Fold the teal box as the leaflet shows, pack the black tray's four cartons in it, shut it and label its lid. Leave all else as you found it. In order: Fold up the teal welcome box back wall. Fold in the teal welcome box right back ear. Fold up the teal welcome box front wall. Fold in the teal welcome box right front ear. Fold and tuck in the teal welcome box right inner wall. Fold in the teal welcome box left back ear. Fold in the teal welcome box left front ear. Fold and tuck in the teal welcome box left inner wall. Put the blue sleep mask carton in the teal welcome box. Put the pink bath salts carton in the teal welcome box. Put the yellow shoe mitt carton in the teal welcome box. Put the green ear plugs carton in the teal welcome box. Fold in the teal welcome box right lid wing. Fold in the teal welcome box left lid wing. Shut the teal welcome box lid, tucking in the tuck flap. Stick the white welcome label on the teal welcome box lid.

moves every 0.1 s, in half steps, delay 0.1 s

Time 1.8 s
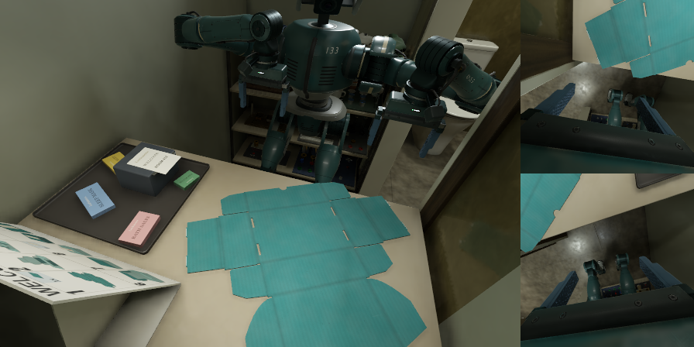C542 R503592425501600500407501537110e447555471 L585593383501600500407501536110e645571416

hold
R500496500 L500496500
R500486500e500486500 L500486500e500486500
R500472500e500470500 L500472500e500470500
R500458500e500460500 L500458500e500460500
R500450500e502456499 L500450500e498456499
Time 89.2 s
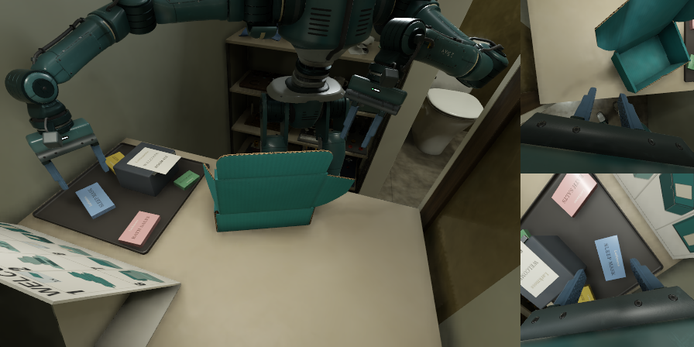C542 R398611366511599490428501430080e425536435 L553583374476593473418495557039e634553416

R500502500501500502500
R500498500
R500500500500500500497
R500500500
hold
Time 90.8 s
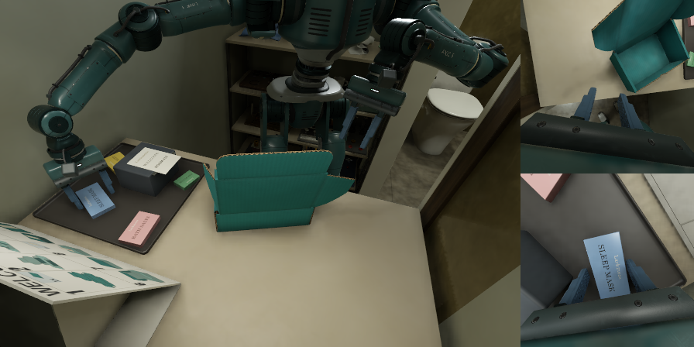C542 R397628366510599490429500430067e428542429 L553583374475593474419495558039e634553416

hold
hold
R499500498500500500490
R499502498500500500490
R500502500500500500490
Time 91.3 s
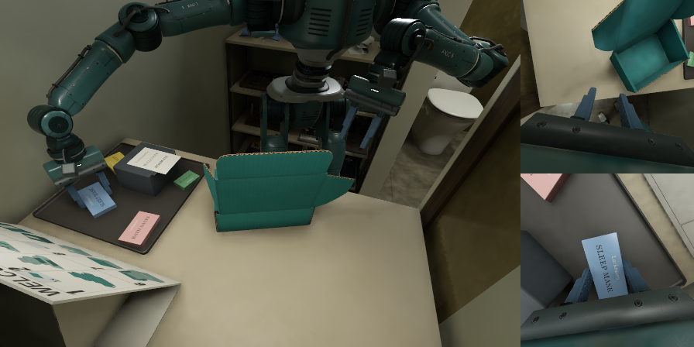C542 R397628366510599490429500430054e428543429 L553583374475593474419495558039e634553416

hold
L498500501
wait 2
R500446500
R504394499
R523380502500506500500
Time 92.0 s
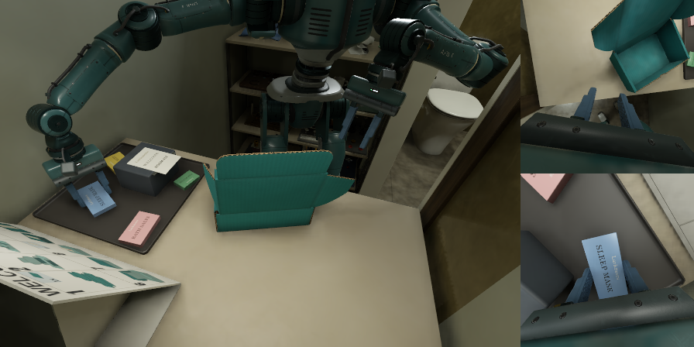C542 R397620366510599490429500430053e425538434 L553583374475593474419495558039e634553416

R551402502500514500500
R586444502500522500500
R616480504500526500500
R628496505500528500500
R630500504500530500500
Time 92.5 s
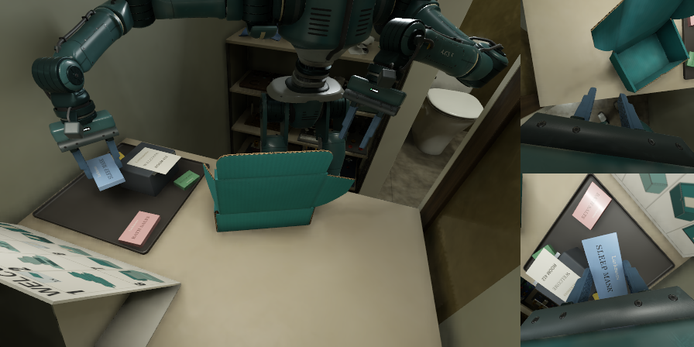C542 R418603367507599488418499443053e421534447 L553583374475593474419495558039e634553416

R629500507500532500500
R631498506499530498500
R630498504499530498500
R628500505499528498500
R628502503499524498500e519496444 Le500502500
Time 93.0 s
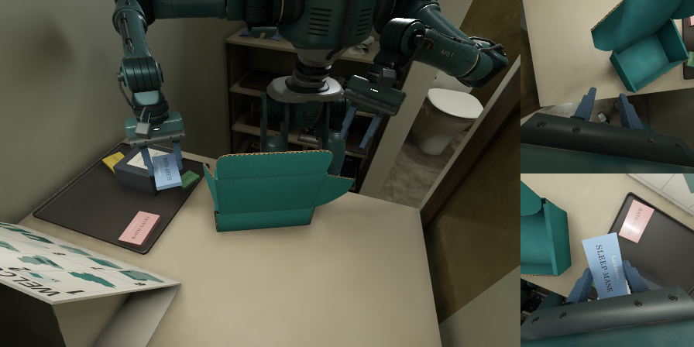C542 R450603368504599487406499466053e421534444 L553583374475593474419495558039e634553416

R628504503500520500500e528492432
R629502498500514500500
R629508498501510498500
R628508497499508498500
R628508497500508500500e566504412
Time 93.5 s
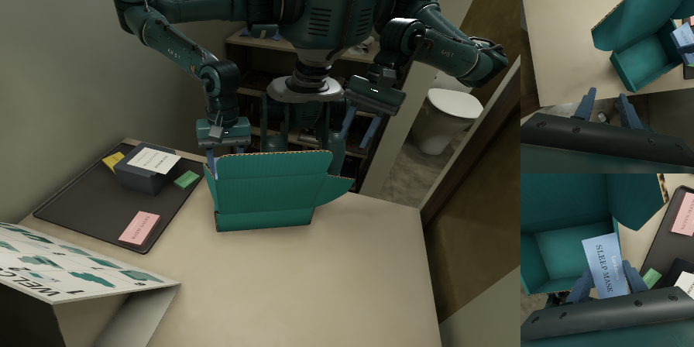C542 R485604368502599486402500482053e430534425 L553583374475593474419495558039e634553416

R630506496500508500500e577502413
R619506495499508498500e582500422
R574504497e554504455
Re517500487
hold
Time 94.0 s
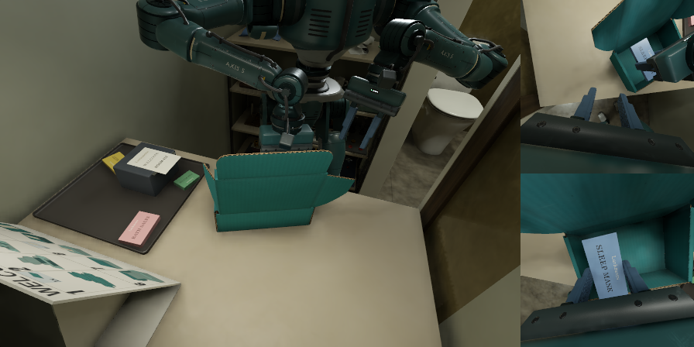C542 R516606367501599487401500488053e449535404 L553583374475593474419495558039e634553416

R498500501
R500506500
R500536494
R501568487 L500500500
R502582485
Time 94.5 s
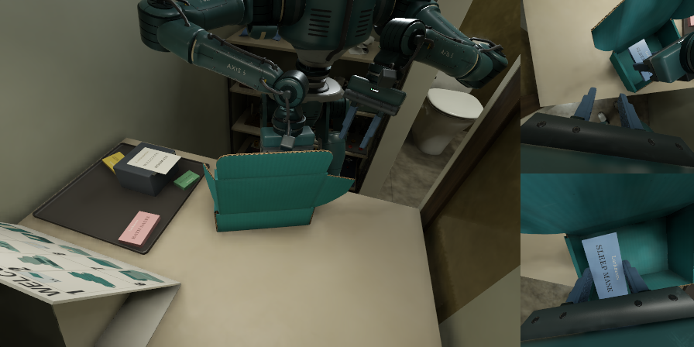C542 R516611366502599487401500488053e451538403 L553583374475593474419495558039e634553416

R502578487
R500560492
R499542496498498501500
R500522500
hold
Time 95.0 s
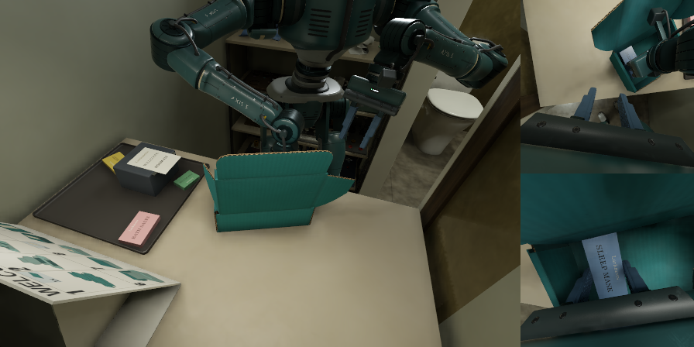C542 R516628364502599486401500487053e454545402 L553583374475593474419495558039e634553416

hold
hold
hold
R499498498
hold
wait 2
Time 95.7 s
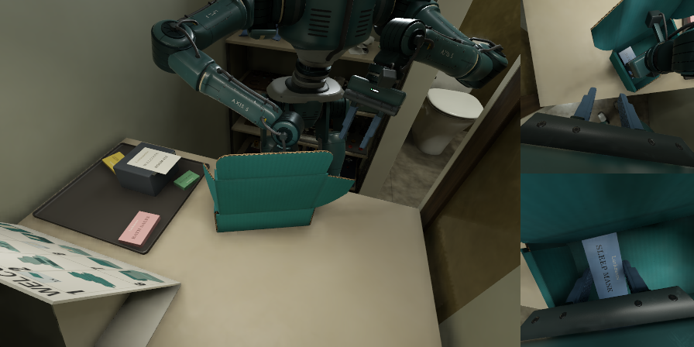C542 R516628364502599486401500487053e454545402 L553583374475593474419495558039e634553416

R499500498500500500514
R500498500500500500503
R500494500500500500511
R499486502
R499464504
R498430509e483464507
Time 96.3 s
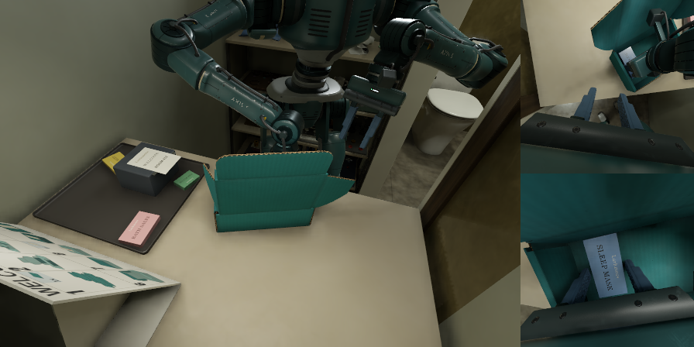C542 R516626364502599486401500487065e453543402 L553583374475593474419495558039e634553416

R485412515e470456517
R463410517500502500500e453458532
R432432511502504499500e439468549
R404466505502504499500e433482563
R386490502501504502500
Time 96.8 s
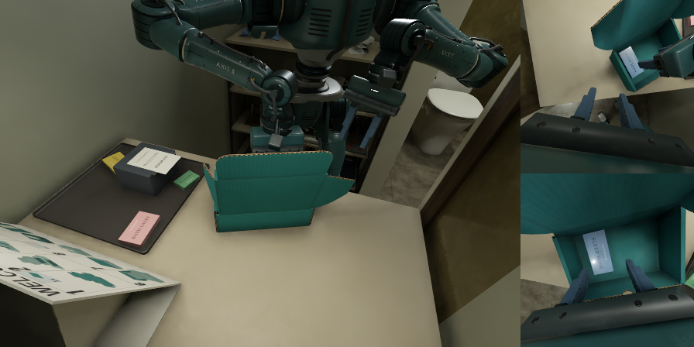C542 R506605367502599486401501489065e439534413 L553583374475593474419495558039e634553416

R382500501501504502500
R381498499500506500500
R380498497500506500500
R384498488501508502503
R387498474502512501500
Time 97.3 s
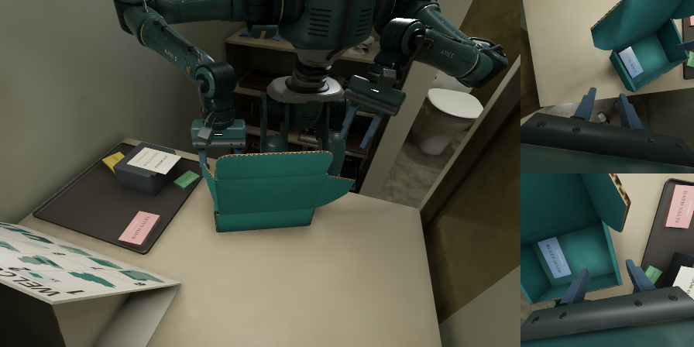C542 R476604367501599485400500493065e427534430 L553583374475593474419495558039e634553416

R390500457502516499506
R398500442500520500500
R402498434499524502506e509496474
R405498431501524502500e518494462
R415516437501522502503e525500455
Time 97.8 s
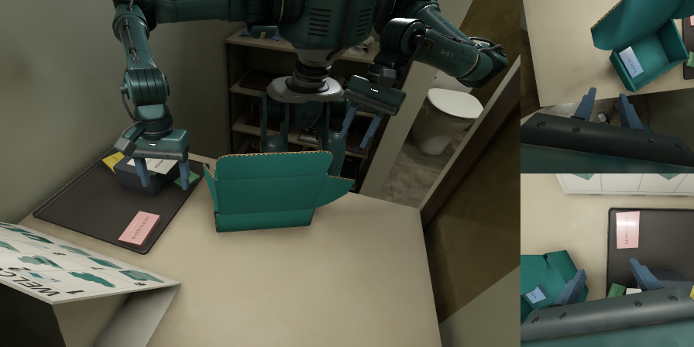C542 R444604353499599486401500512080e427533430 L553583374475593474419495558039e634553416

R436550452498518501500
R460554470498510501500
R484530488
hold
hold
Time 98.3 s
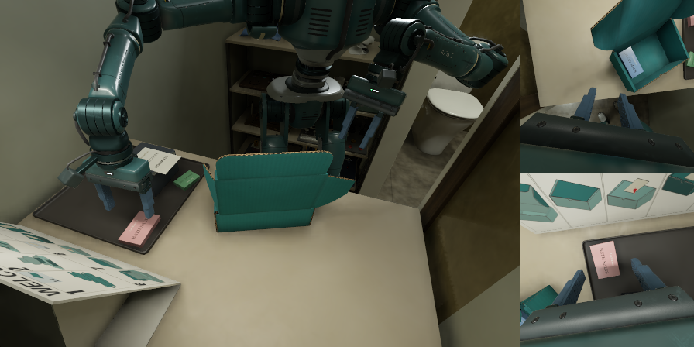C542 R432612344498599487402501522083e431536423 L553583374475593474419495558039e634553416

hold
hold
hold
R502500499
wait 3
R504524501500502500488
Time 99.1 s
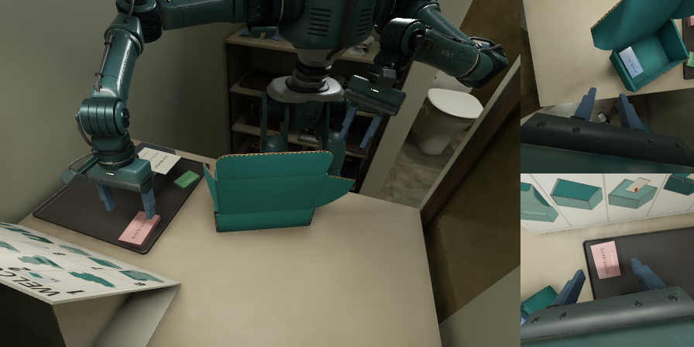C542 R432612344497599486402500522083e431536423 L553583374475593474419495558039e634553416

R509546502500502500484
R509552502
R504546501
R502542499
R502536499
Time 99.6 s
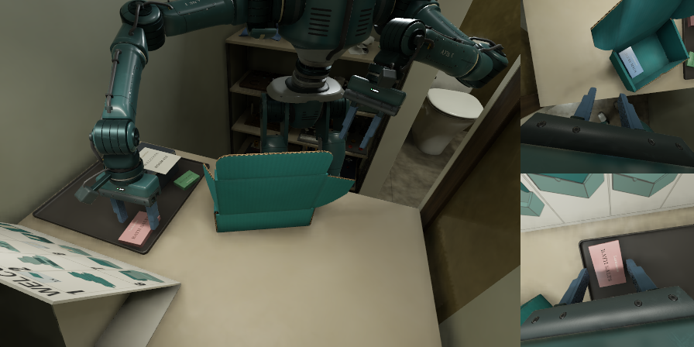C542 R434625344497599486403500523067e434541420 L553583374475593474419495558039e634553416

R500522500
hold
hold
R500500500500500500487
hold
hold
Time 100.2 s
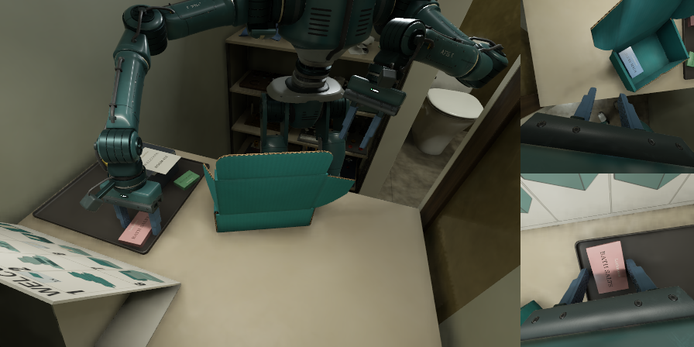C542 R434627344497599486403500523061e434542420 L553583374475593474419495558039e634553416

hold
R500502500500500500490
R500502500500500500490
R500502500500500500490
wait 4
R500454500
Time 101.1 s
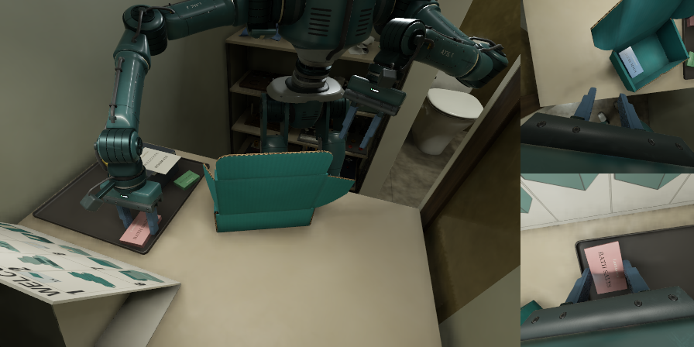C542 R434627344497599486403500523054e434542419 L553583374475593474419495558039e634553416

R501408502
R508388506500498500500e477458528
R523400516500494500500
R552438537500486500500
R577476557502480499500
